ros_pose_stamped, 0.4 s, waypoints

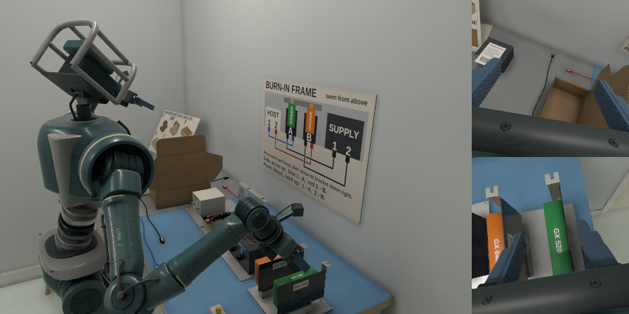R 368 -543 164, 63 -8 -77, -13 -99 0, 60. L 365 394 429, 86 2 -51, 3 -100 1, 110. Base. Camera -177 -1036 669, 56 77 -31, 81 -59 0
right_pose: {position: {x: 0.3680, y: -0.5427, z: 0.1637}, orientation: {x: 0.939, y: -0.063, z: 0.338, w: 0.021}}
right_gripper: {position: 0.0602}
left_pose: {position: {x: 0.3648, y: 0.3938, z: 0.4287}, orientation: {x: -0.869, y: -0.017, z: -0.494, w: 0.004}}
left_gripper: {position: 0.1100}
base: {forward: 0.0000, left: 0.0000, turn_left: 0.000}

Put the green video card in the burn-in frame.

right_pose: {position: {x: 0.3694, y: -0.5463, z: 0.1563}, orientation: {x: 0.939, y: -0.070, z: 0.335, w: 0.026}}
left_pose: {position: {x: 0.3648, y: 0.3939, z: 0.4287}, orientation: {x: -0.869, y: -0.017, z: -0.494, w: 0.004}}
